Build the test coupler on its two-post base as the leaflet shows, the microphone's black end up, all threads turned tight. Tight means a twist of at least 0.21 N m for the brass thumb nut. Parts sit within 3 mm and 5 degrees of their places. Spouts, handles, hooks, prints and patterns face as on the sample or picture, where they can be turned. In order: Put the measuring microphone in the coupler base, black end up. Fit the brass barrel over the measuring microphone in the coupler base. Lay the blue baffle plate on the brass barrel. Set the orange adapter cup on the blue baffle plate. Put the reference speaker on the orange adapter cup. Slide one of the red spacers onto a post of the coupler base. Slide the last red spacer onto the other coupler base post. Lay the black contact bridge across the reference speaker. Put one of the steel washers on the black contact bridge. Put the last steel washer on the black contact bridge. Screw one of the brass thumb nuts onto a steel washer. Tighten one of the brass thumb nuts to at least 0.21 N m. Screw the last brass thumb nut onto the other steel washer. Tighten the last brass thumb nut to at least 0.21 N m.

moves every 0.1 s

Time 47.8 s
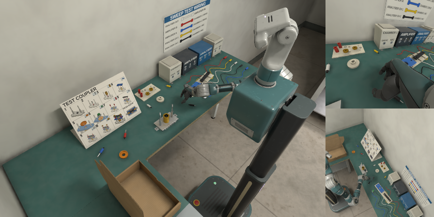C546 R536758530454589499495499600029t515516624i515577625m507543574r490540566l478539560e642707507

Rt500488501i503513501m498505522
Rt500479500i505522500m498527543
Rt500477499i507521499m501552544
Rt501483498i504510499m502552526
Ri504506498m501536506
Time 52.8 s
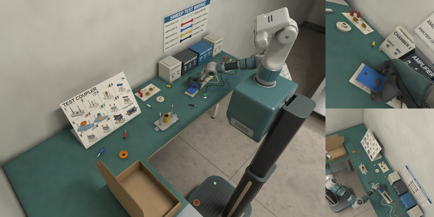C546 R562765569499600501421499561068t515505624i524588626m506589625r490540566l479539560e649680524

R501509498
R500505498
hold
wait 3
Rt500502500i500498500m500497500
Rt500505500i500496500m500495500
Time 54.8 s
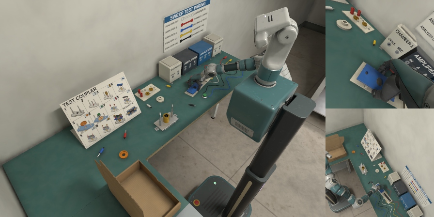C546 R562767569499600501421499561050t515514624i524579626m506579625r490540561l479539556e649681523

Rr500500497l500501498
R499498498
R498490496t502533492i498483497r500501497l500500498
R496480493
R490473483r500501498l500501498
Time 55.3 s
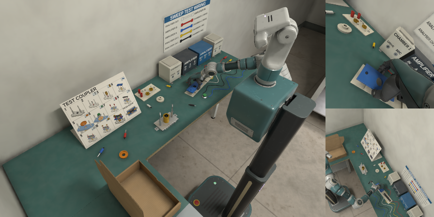C546 R561762568499600501421499561050t515514624i524579626m506579625r490541558l479540553e650680524

R482471471500501500500
R477469464500502500500
R475468462500502499500r499501499l500501499
R475468461500502499500
R475469461500503500500e487499504
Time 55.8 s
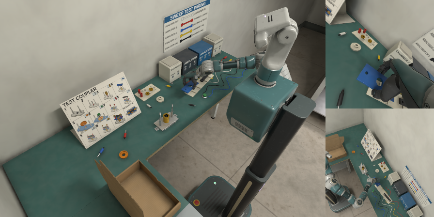C546 R548746549500600501423499564050t515514624i524579626m506579625r490542556l478542551e649679524

R475470461500503500500r500501499
R474472460500502500500
R473475458500502500500
R472477457500503500500
R472481456500503500500e464508500
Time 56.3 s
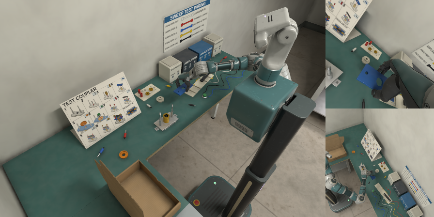C546 R534732528499600501427499568050t515514624i524579626m506579625r490543556l478542551e637682525

R471485455500502499500e461509498
R471490455500502499500e457511495
R470494454500502500500e456513491
R470498454501502500500e455513488
R470501454500503500500e454513484
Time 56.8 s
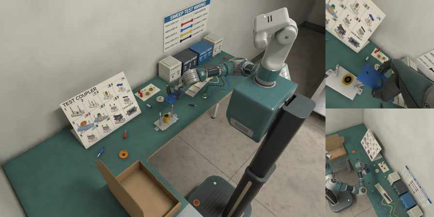C546 R518729504500600501430499571050t515514624i524579626m506579625r490543556l478542551e614688522

R472505456e457513481
R474508460500502500500e463512480
R482512471e475510483
R489514482e487508488
R496510492e496505494
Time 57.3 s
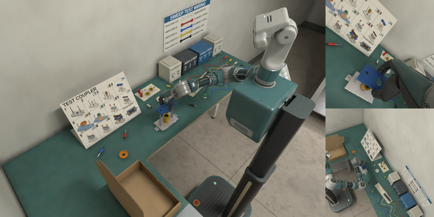C546 R508735489500600501431500573050t515514624i524579626m506579625r490543556l478542551e597694513

Re499502498
R500500499
hold
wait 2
R499501499
R498504500501500501500
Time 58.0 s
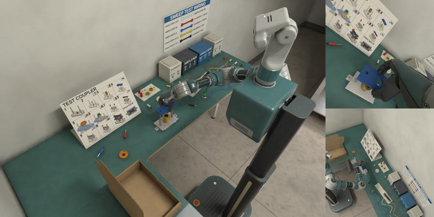C546 R508736489500600501431499573050t515514624i524579626m506579625r490543556l478542551e597694512

R498505500
R499505499
R500504499
R500505499
R500508499
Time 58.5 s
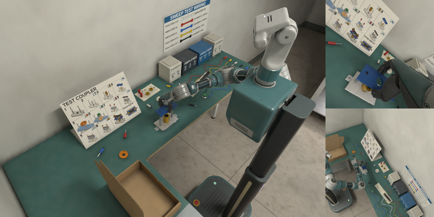C546 R507739490499600501431498573050t515514624i524579626m506579625r490543556l478542551e598695512

R500510498
R500509498
R500507498
hold
hold
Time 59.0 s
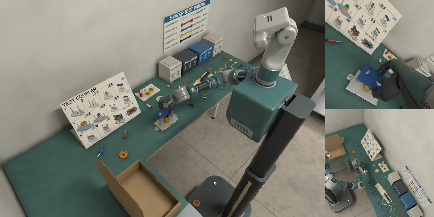C546 R507743489499600501431498573050t515514624i524579626m506579625r490543556l478542551e598697510

R500499499
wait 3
R500507499
R500516499
R500521498e501505497
R500519498
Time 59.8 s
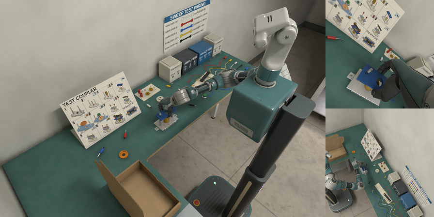C546 R507749490499600501431499573050t515514624i524579626m506579625r490543556l478542551e599699509

R500515499
R500511499
R500505499
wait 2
R500500498t501517498i499491499m500491498
Rt500501500i500499500m500499500
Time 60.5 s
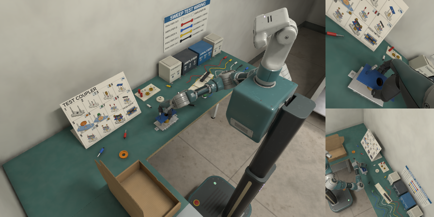C546 R507754490499600501431498573050t515514624i523579626m506579625r490543556l478542551e599701508

Rt500499500i500501500m500501500
Rt500499500i500502500m500502500
Rt500499500i500502500m500502500
Rt500498500i500503500m500503500
Rt500493500i500508500m500507500r500500503l501498502
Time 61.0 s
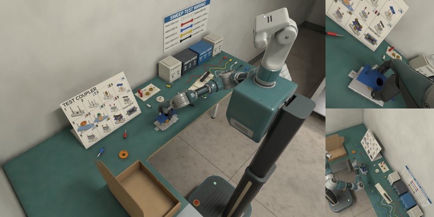C546 R507754489499600501431498573057t515510625i524582626m506582626r490543556l478542551e599701508

Rt500494500i500506500m500506500r500499503l500499503
Rt500497500i500503500r500498507l501498506
Rr500500504l500499504
Rt500501500r500499503
Rr500500502l500500502
Rr500500502
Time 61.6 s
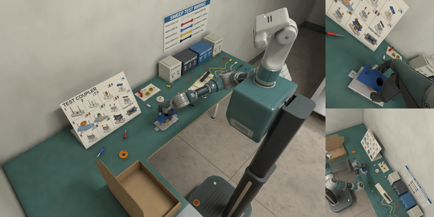C546 R507754489499600501431498573067t515506625i524588626m506588626r490541563l478540557e599701508

Rr500500502
Rr500500502l501500501
R500496499
R500489499r500499501l500500501
R500479499
R500471499
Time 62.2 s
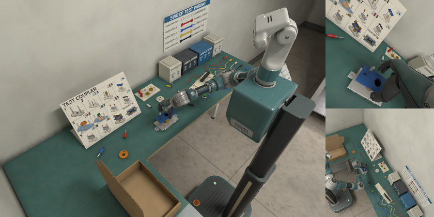C546 R507750490499600501431498573067t515506625i524588626m506588626r490540566l478540559e599699509

R500466499e495486509
R500465499
R501469499
R501476498
R500483499
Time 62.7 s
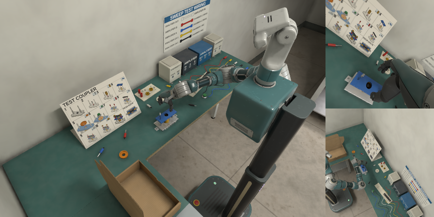C546 R507733490499600501431498573067t515506625i524588626m506588626r490540566l478540559e597694513

hold
hold
hold
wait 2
Rt500498500i499503500m499494498
Rt500493500i497509500m499478490
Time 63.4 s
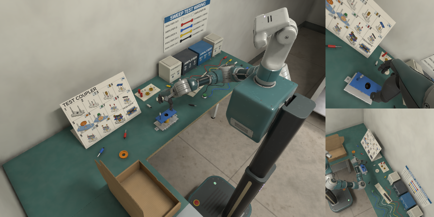C546 R507732490499600501431498573067t515505625i523589626m506583624r490540566l478540559e596693513

Rt500486499i494514499m499464472
Rt500485498i493514498m500465460
Rt500489498m500480463
Rm500493482
Rm501499492
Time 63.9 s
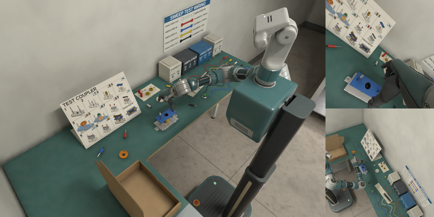C546 R507732490499600501431498573071t515488623i516606624m505543578r490540566l478540559e596693513

Rm501500496
hold
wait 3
B500500502
B502499510
B505498524
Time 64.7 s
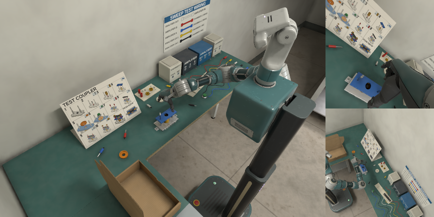C546 R507732489499600501431498572072t515488623i515606624m506544575r490540566l478540559e595693513

B509497539
R499500499 B512497553
B514497563
B515497570
B516496574
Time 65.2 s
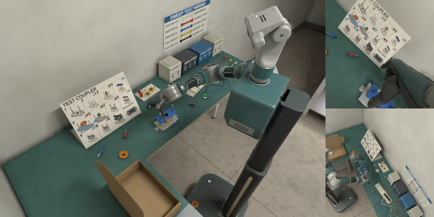C546 R489732473499600501418498557072t515488623i515606624m506544575r490540566l478540559e572693514

B516496574
B515496571
B514497565
B512497556
B510498544
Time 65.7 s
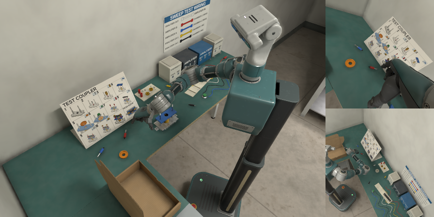C546 R473732448499600501406498535072t515488623i515606624m506544575r490540566l478540559e542693509

B506499529
B503499514
hold
hold
hold
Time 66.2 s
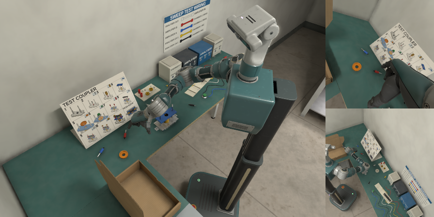C546 R470731443498600501405498530072t515488623i515606624m506544575r490540566l478540559e536693507

hold
hold
hold
hold
hold
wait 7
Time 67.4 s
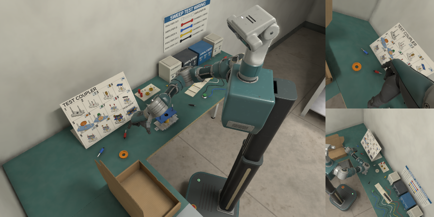C546 R470732443498600501405498530072t515488623i515606624m506544575r490540566l478540559e536693507

R495507497t500510502i499497501
R489515496499500500500t500515502i499492502
R484523495495501501500t500517501i500488501
R480527495490501503500t500512500i500488500
R479528496486501504500t500504500i500490500
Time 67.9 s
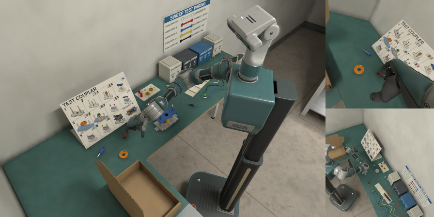C546 R463740441497600493405499530047t515506624i515592625m506544575r490540566l478540559e537697504

R480528497484502505500t500506500i500497500
R481528497484502506500t501512500i501490501m500500498r500501499l501500499e511512499
R481526496486502505500t500501500i500496500m500500499r500501500l501499500
R483523496490501504500t500506500i500492500m500500499r500500499l501500500
R486518495t500495500i500502500m500500501r500500501l500500501
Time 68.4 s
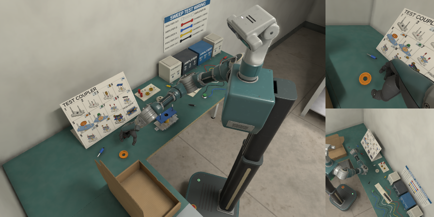C546 R453754439489595469406500533035t515513625i515582626m506544573r490540565l479539559e542703502

R493510497t500496500
hold
hold
hold
R500500499
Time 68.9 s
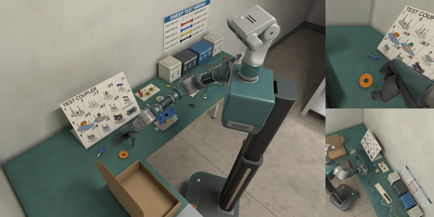C546 R451757438488594468406499533040t515509625i515585626m506544574r490540566l479539560e542704501

hold
R499502496
R497506491
R495512486499501500500
R493516482
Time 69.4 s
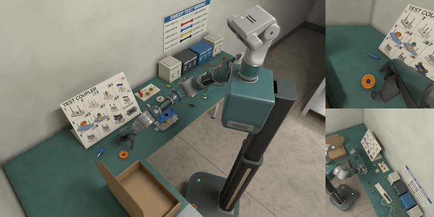C546 R449760435488594468406499533040t515509625i515585626m506544574r490540566l479539560e541705497

R494516484
R496514488
R498512493
R498510495
R499507496
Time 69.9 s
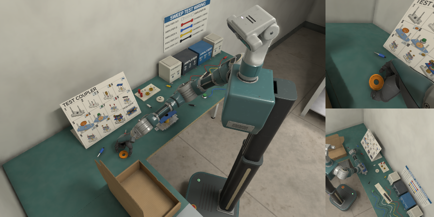C546 R447767430488594468406500534040t515509625i515585626m506544574r490540566l479539560e539707489

R500504497
hold
hold
R501499499
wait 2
R501499500
hold
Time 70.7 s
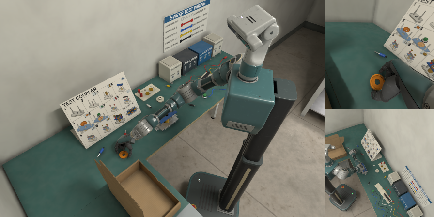C546 R446768429488594468406500534040t515509625i515585626m506544574r490540566l479539560e539707488

hold
R500500499
hold
Rt500503500
Rt500505500i500497500
hold
Rt500504500
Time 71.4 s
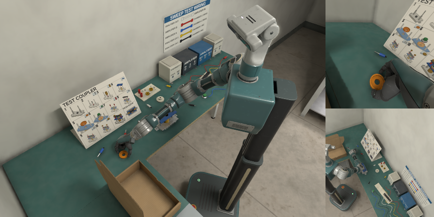C546 R446768430488594468406500534035t515513625i515582626m506544574r490540566l479539560e539707488

Rt500503500i500497500
Rt500503500i500496500
Rt500503500
Rt500504500i500495500
Rt500504500i500495500
Rt500503499i500496499
Rt500507499i500492499m500500497r500500498l500500498
